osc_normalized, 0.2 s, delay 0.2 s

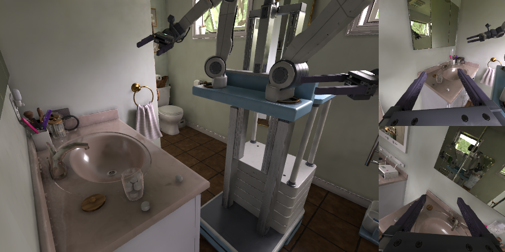R 630 -226 1373, 88 38 -30, 47 -82 33, 80. L 481 330 1290, 66 -75 -7, -74 -66 12, 80. Camera 1033 484 1382, -60 -69 -40, -76 65 0

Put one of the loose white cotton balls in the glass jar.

[0.000, -0.001, 0.000, 0.000, 0.000, -0.001, -1.00, 0.136, -0.135, -0.163, 0.102, 0.057, -0.040, -0.83]
